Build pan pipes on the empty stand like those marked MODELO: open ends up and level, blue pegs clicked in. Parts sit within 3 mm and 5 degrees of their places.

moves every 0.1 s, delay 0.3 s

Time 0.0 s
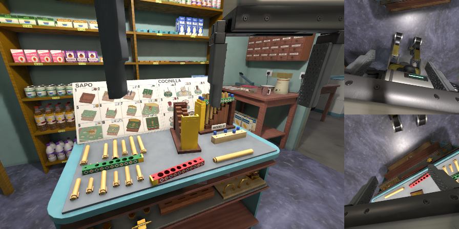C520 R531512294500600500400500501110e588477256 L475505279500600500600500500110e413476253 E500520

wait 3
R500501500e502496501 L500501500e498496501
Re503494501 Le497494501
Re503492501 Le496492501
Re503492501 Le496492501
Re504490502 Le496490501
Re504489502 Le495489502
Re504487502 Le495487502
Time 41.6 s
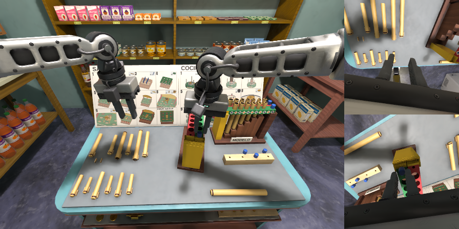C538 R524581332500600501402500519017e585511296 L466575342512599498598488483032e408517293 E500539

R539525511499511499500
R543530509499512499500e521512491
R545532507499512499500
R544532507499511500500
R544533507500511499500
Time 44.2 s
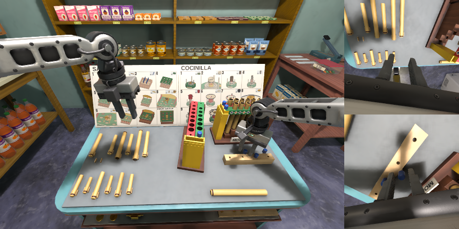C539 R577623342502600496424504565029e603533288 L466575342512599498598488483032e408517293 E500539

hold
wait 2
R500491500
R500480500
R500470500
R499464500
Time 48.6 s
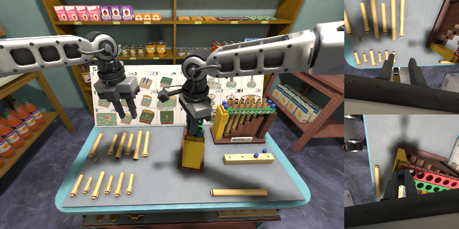C538 R517584333502600501467499594014e577509298 L466575342512599498598488483032e408517293 E500539

R500514501
hold
hold
R500511501
R500507501
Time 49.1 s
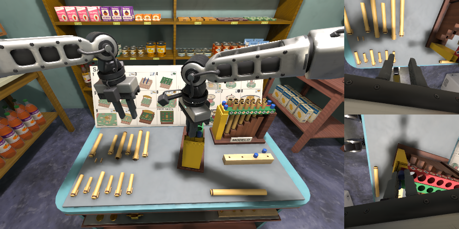C538 R517586334502600502467499594014e576511300 L466575342512599499598488483032e408517293 E500539

R500503501
R500500501
hold
R500499501
hold
hold
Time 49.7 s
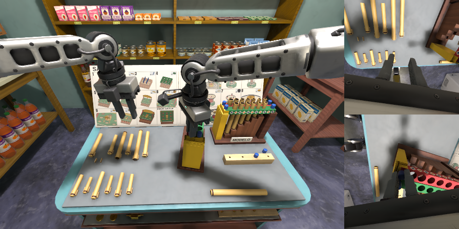C538 R517586333502600501467500594014e577511299 L466575342512599498598488483032e408517293 E500539

R500499500500500501510
R500499500500500500504
R500500500500500500500
hold
R500496500e499495499
R500488500
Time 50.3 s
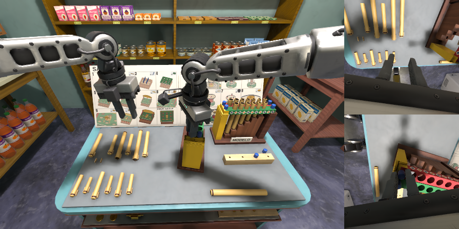C538 R517586333502600501467499594018e577511299 L466575342512599498598488483032e408517293 E500539

R504483501500498500500
R512482502500496499500
R524488504501494498511
R538498507501492497500
R548508509501492497500
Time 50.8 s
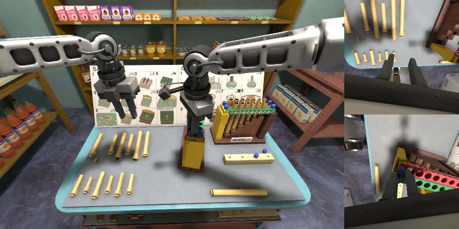C538 R519581334502600501465499594018e578508298 L466575342512599498598488483032e408517293 E500539

R550516508501492497500
R549521506501491496500e527508488
R548523506501491496500e524508488
R547523506501491497500e524510487
R547524505501491497500e523512487
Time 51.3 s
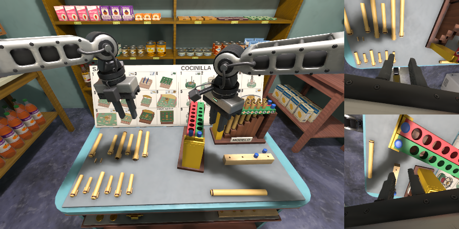C539 R541583337506600504452500588029e591509293 L466575342512599498598488483032e408517293 E500539

R547525505502492497500e522513487
R547525504502492497500e520512487
R547525504501492497500
R546526505501491496500e517517487
R545526505501492496500e517521486
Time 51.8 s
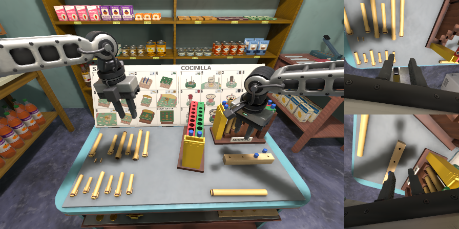C539 R567596340511599508438501578029e604515286 L466575342512599498598488483032e408517293 E500539

R543524504501492497500e513518489
R537520503501493498500
R527515502501495498500
R517510502501497498500
hold
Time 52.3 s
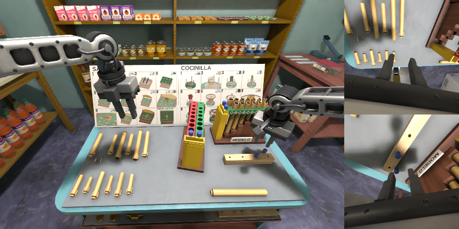C538 R593610342515598511426504567029e613525278 L466575342512599498598488483032e408517293 E500539

hold
hold
hold
R500507500
R501514501
R502518501 L500500500
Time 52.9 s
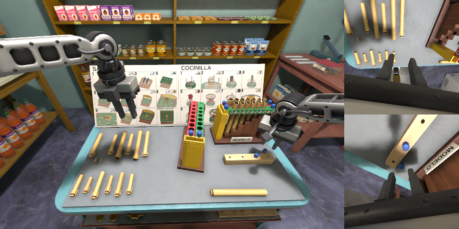C538 R597613343516598513424504565029e614526277 L466575342512599498598488483032e408517293 E500539

R502518502
R501516501
R501512501
R501506501
hold
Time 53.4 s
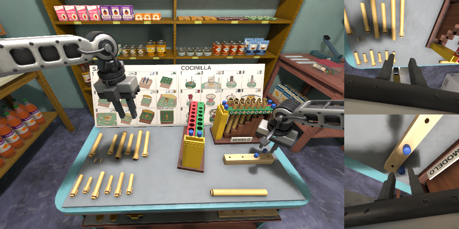C538 R598621343516598513424504565029e612530279 L466575342512599498598488483032e408517293 E500539

hold
R500500500500500500471
R500500500
hold
hold
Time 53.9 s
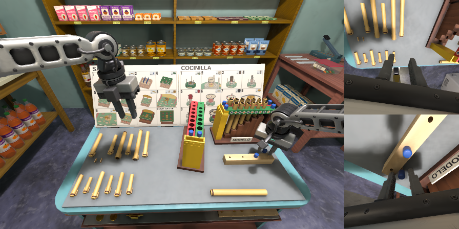C538 R598623344516598513424504565029e612531280 L466575342512599498598488483032e408517293 E500539

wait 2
R500491500
R500480500
R500470500
R499464500
R492465503500496501500
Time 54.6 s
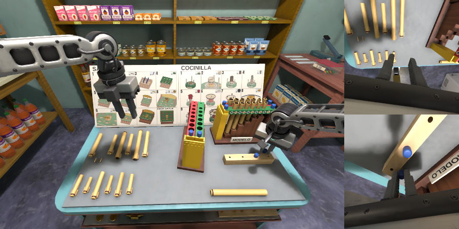C539 R598622343517598513424504565013e612530279 L466575342512599498598488483032e408517292 E500539

R483469506500492501500e498485501
R471470511500489500500e491483508
R462468514500487500500
R457469515500487501500
R456470516500487501500
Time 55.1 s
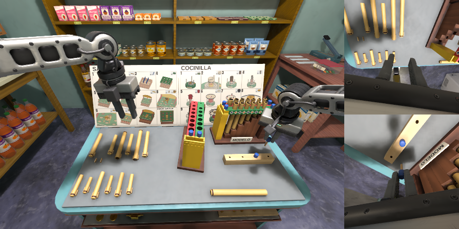C538 R594605345515598514420503560013e614523276 L466575342512599498598488483032e408517293 E500539

R456471517500487501500
R455472517500487501500
R455472518500486501500
R455473520500486501500
R456475523501487501500
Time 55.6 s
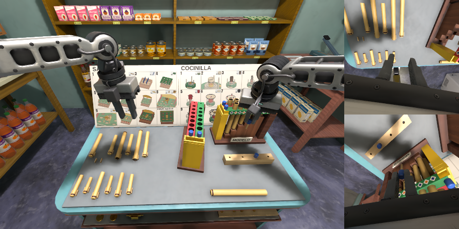C538 R572588353510598517408503539013e605516285 L466575342512599498598488483032e408517293 E500539

R456479525501486501500
R458484530500486500500
R462490535501487500500
R469500533501488501500
R478508527501489501500
